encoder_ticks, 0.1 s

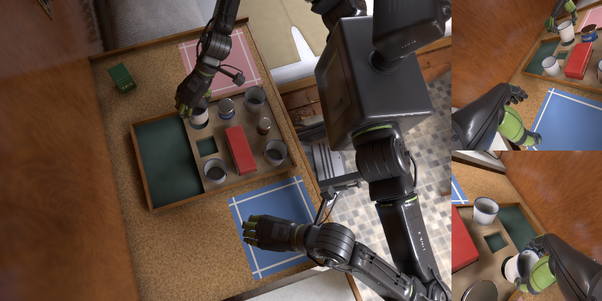R joints 122 29 -122 110 85 -38 46, 474 -35 109, -2 -2 -100, 77 64 -2, 58, tips 16 11 124, 22 82 126, 4 86 125, -13 80 122, -28 80 109. L joints 134 106 -106 137 93 -80 15, 313 344 159, 1 -1 -100, -94 34 -1, 79, tips 15 0 124, 21 -93 126, 4 -94 126, -12 -94 122, -28 -95 107. Torso joints 374. Base. Camera 428 395 969, -3 -32 -95, -100 9 0
3431,2380,655,3301,3016,1612,2569,58,16,11,124,22,82,126,4,86,125,-13,80,122,-28,80,109,3578,3256,838,3607,3104,1139,2214,79,15,0,124,21,-93,126,4,-94,126,-12,-94,122,-28,-95,107,374,0,0,2048

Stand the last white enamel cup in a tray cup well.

3435,2379,651,3300,3019,1616,2567,43,16,31,122,21,69,124,4,82,124,-13,78,122,-28,81,109,3573,3298,863,3581,3091,1106,2184,79,15,0,124,22,-94,125,4,-94,126,-12,-94,122,-28,-96,107,375,0,0,2048
